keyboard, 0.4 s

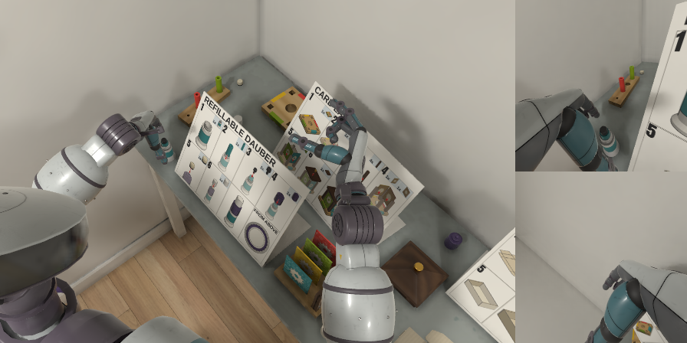R 136 783 626, -66 2 75, 74 -16 66, 75, tips 22 -10 153, 22 117 155, 8 55 93. L -297 1109 803, 26 96 4, 21 -1 -98, 71, tips 22 4 154, 22 -119 156, 9 -55 93. Base. Camera 1191, 0 85 53, 100 0 0

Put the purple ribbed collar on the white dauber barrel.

R> d83 f27 s26 k11 e2 l7 x24 thumb 0 14 0 index 0 -14 0 L> a14 f7 s7 i4 q3 l14 x23 thumb 0 -14 0 index 0 13 0
